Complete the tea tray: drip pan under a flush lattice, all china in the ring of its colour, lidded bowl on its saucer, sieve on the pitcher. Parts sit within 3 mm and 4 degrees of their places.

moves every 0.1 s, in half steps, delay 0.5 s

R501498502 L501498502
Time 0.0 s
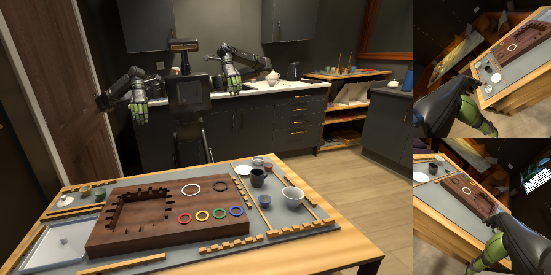C523 R423568486500600500521499402096t515488623i521606624m504606625r487607622l472604602e355557534 L526550516500600501479499598096t515512623i521394624m504394625r487393622l472396602e585527575

hold
R506500504501500497500
R512502505504500491500
R520504508508502485500
R530504510510504479500e496504502
R538506512513504473500e494498505
R541504515517506467500
R547502519520508461500
R556500521527510455500e497512504
R561492523533512450500e497506504
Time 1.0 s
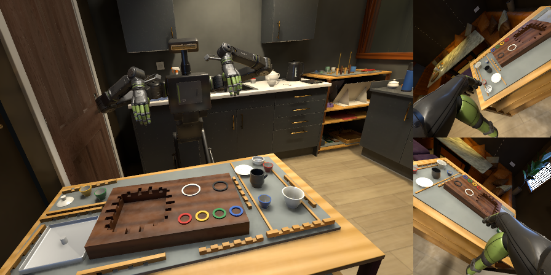C523 R427569487509600504520502402096t515488623i521606624m504606625r487607622l472604602e355558534 L526550516500600501479499598096t515512623i521394624m504394625r487393622l472396602e585527575

R561482523540516446500e493506508
R559474524546520441500e494508510
R556466519553524437500e492510511
R551458512563528434500e496514506
R544444503571530433500e496510506
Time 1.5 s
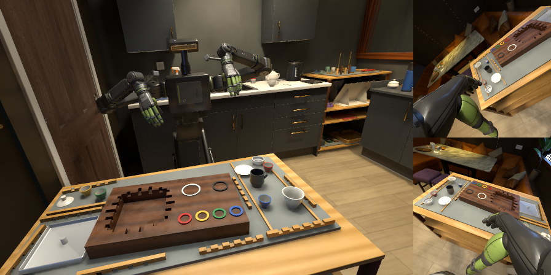C523 R442569492544587522516516403096t515488623i521606624m504606625r487607622l472604602e354559535 L526550516500600501480499598096t515512623i521394624m504394625r487393622l472396602e585527575

R532436488579532431500e494514510
R519432470587534429500e494512510
R503436453597536426500e496512509
R485442434603538425500e491516513
R465456417609540423500e495514512
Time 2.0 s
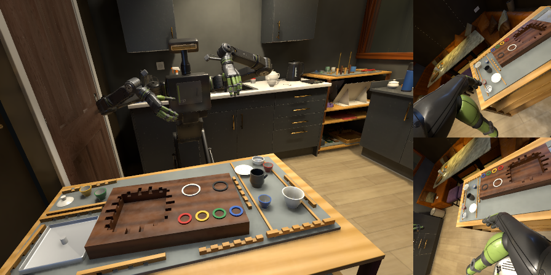C523 R457560497584538538516550415096t515488623i521606624m504606625r487607622l472604602e353562537 L526550516500600501479499598096t515512623i521394624m504394625r487393622l472396602e585527575

R453478407613536423500e496510509
R467504416613528427500e502506499
R502526443612514434500e511498486
R529524474604504441500
R521496492588504449500
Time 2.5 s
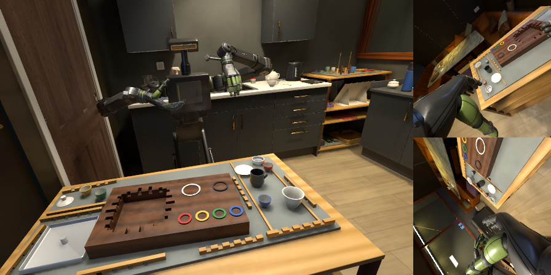C523 R460538482584447492551583477096t515488623i521606624m504606625r487607622l472604602e352565539 L526550516500600501480499598096t515512623i521394624m504394625r487393622l472396602e585527575

R496470500573506454500
R481464503564510459500
R478472505563512461500e490464507
R478484509564512463500e491470509 L499498503
R479500508569512463500
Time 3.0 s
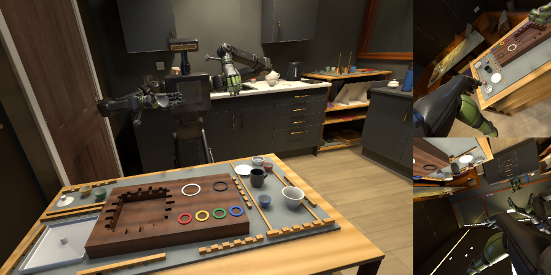C523 R455541463545452424588536529096t515488623i521606624m504606625r487607622l472604602e353565538 L526550516500600501479499598096t515512623i521394624m504394625r487393622l472396602e585527575

R483510502572516461500
R490522494577518461500
R498532492580520459500e515494481
R504538500581520461500e520504477
R507540514581518466500e522506478
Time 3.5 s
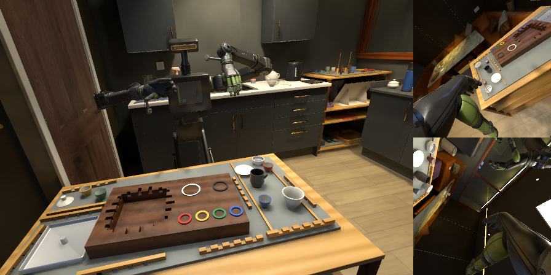C523 R450537462524503403594474523096t515488623i521606624m504606625r487607622l472604602e351554539 L526550516500600501480499598096t515512623i521394624m504394625r487393622l472396602e585527575

R511538526579516471500e520504481
R508538538576518477500e515502481
R492538542567522486500e508500489
R470534538553526498500e501498502
R454530532541530506500e496498504
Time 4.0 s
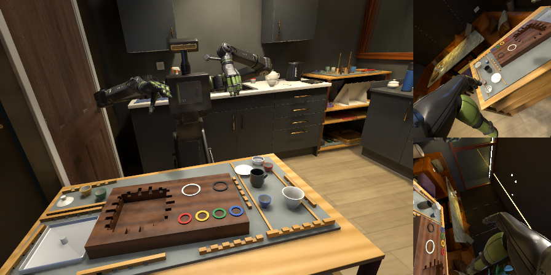C523 R449548462521564426577443472096t515488623i521606624m504606625r487607622l472604602e353551536 L526550516500600501480499598096t515512623i521394624m504394625r487393622l472396602e585527575

R449524528531532509500e494500505
R450520525525530510500e496500504
R452518524523528511500
R455514523521526510500
R460510523516524510500
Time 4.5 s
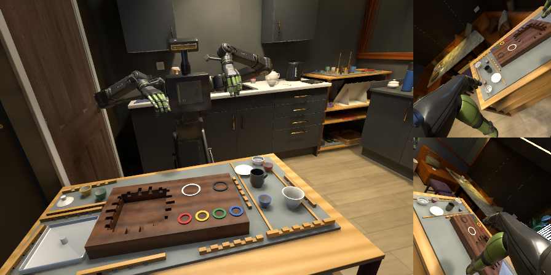C523 R445560473521594471558465427096t515488623i521606624m504606625r487607622l472604602e356552533 L526550516500600501479499598096t515512623i521394624m504394625r487393622l472396602e585527575

R464508522513522509500e498504501
R471506522513520507500
R475504517510516506500
R479500513507512505500
R486502512506508504500
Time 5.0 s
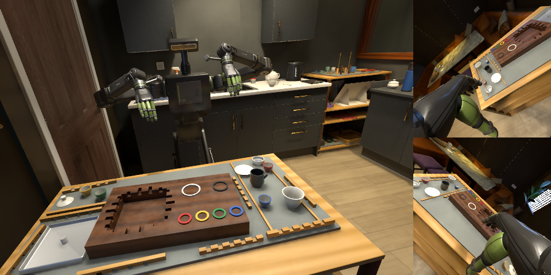C523 R431566480507599490537488408096t515488623i521606624m504606625r487607622l472604602e354551535 L526550516500600501480499598096t515512623i521394624m504394625r487393622l472396602e585527575

R491500509504506503500
R496498504
hold
hold
hold
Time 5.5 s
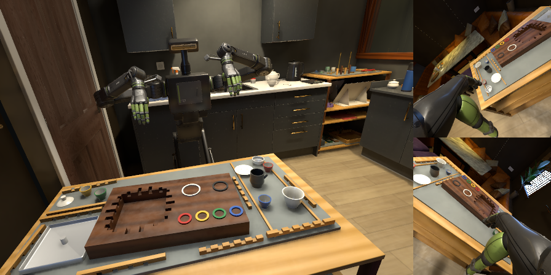C523 R424568485501600499522499403096t515488623i521606624m504606625r487607622l472604602e353551536 L526550516500600501480499598096t515512623i521394624m504394625r487393622l472396602e585527575

hold
hold
R502496504
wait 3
B502499500
B509497499
B519493499
B530488498
R498504492 B540485498
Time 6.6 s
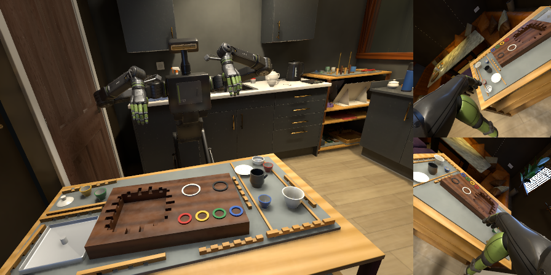C523 R423568486500600500521500402096t515488623i521606624m504606625r487607622l472604602e353551536 L526550516500600501480499598096t515512623i521394624m504394625r487393622l472396602e585527575

B547482497
B551480497
B554479497
B556479497
B554480497
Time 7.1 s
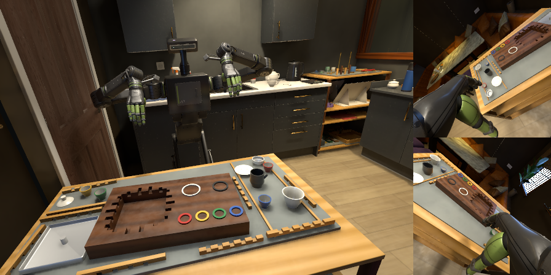C523 R421567477500600499520499402096t515488623i521606624m504606625r487607622l472604602e351551529 L525549507500600500480500598096t515512623i521394624m504394625r487393622l472396602e584527566

B551481497
B545483498
B539485498
B529489498
B519493499
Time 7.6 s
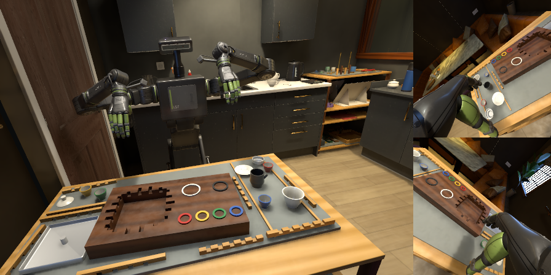C523 R414568445500600500519500402096t515488623i521606624m504606625r487607622l472604602e346551500 L518550474500600501481499598096t515512623i521394624m504394625r487393622l472396602e579527535

B508497500
hold
hold
hold
hold
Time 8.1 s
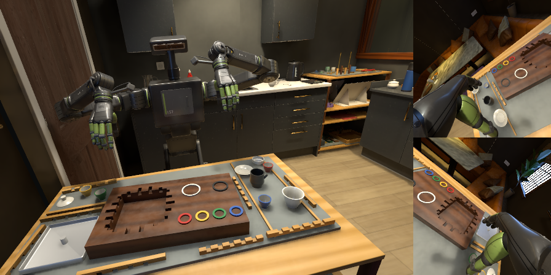C523 R409568422500600500518500402096t515488623i521606624m504606625r487607622l472604602e341551476 L513550450500600501482499598096t515512623i521394624m504394625r487393622l472396602e574527509

hold
hold
hold
hold
hold
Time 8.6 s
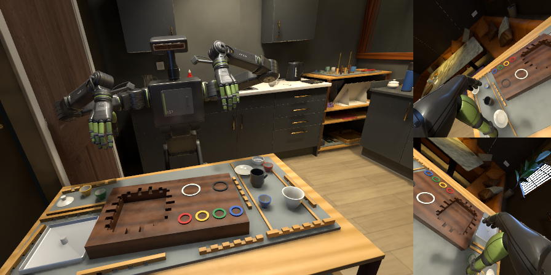C523 R409568422500600500518500402096t515488623i521606624m504606625r487607622l472604602e340551474 L514549450500600500482500598096t515512623i521394624m504394625r487393622l472396602e574527507

R501498502i499500500m500487500r500495501
Ri496500500m500461491r500472499l501485506
Ri495500500m501444468r501440477l505454502
R501498502i496500500m502454454r502442452l507437477 L501500502
Rm502478460r505467448l506453454
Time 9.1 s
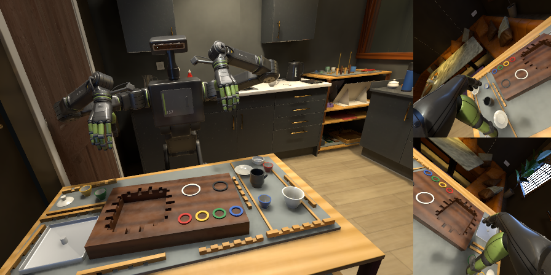C523 R409568422500600500518500402096t515488623i521606624m504606625r487607622l472604602e340551474 L513550450500600501482499598096t515512623i521394624m504394625r487393622l472396602e574527507

Rr503493469l504482458
Rr500499492
Rr500500498l501500496
R498498496t500509501i499486501r499500497l501501498
R492500484500502500500t500512501i499483501l500501498
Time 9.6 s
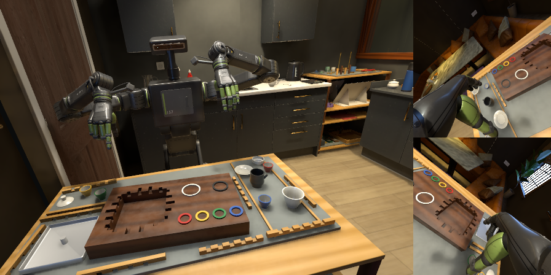C523 R409568422500600500518500402072t515488623i516605624m505546587r490542587l477545593e340551474 L514550449500600501482499598096t515512623i521394624m504394625r487393622l472396602e574527507

R483504466500504500500t500514501i500485501l500501498
R473514446500506500500t500512500i500487500
R466524432500508500500t500513500i500487500
R459534424498510501500t500513500i500488500
R460544421498510501500t500512500i500495500
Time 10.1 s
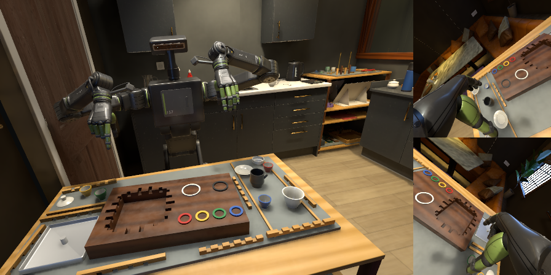C523 R409568421500600500518500402062t515493624i515597625m506544574r490540567l479539561e340551474 L514550449500600501482499598096t515512623i521394624m504394625r487393622l472396602e574527507

R461550423497510499500t500510500i500495500
R462554425497510499500t500500499
R464558429498510501500t501512498i502482497m500500498r500501498l500500498
R465562430498508501500t500503500i500498500m500499500r500501500l501500500
R466566432498508501500r500500501l500500501e521514480
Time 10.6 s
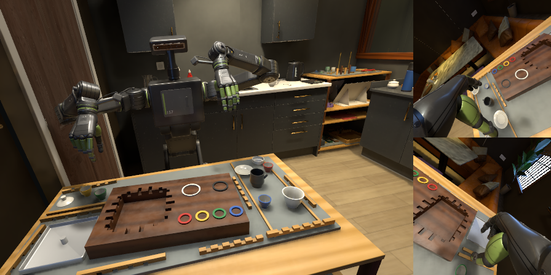C523 R400575403500600501511501401032t515513624i515576625m506544574r490540566l479539560e342553472 L514550449500600501482499598096t515512623i521394624m504394625r487393622l472396602e574527507

R468570433498508501500t499498501m500500501l500500501e527518478
R470570437497508499500e530524476
R472572445497508499500
R477570455497506499500
R486562467498504501500
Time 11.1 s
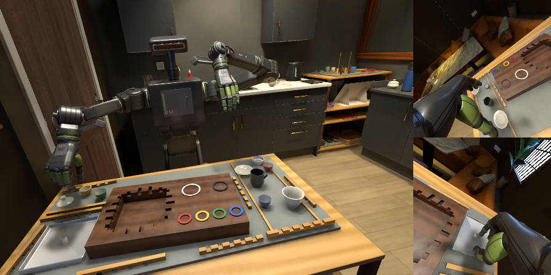C523 R390591382500600501502501400016t516524624i516566625m506543574r490541565l479539559e346559468 L514550449500600501482499598096t515512623i521394624m504394625r487393622l472396602e574527507

R493546481
R499528494
R500510500
hold
hold
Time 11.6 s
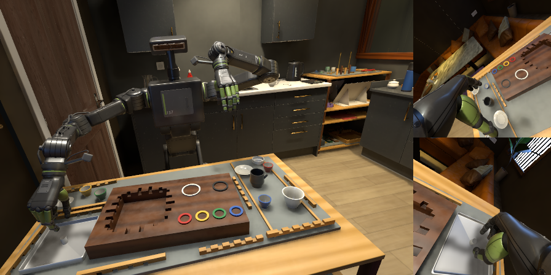C523 R383612366500600500496500400020t515522624i515571625m506544574r490540566l479539560e354565462 L513550449500600501482499598096t515512623i521394624m504394625r487393622l472396602e574527507

R501498502500502500500 L501498502
R501498502
hold
R499502503t500506500i500495500
R495514503
R493526504i500495500
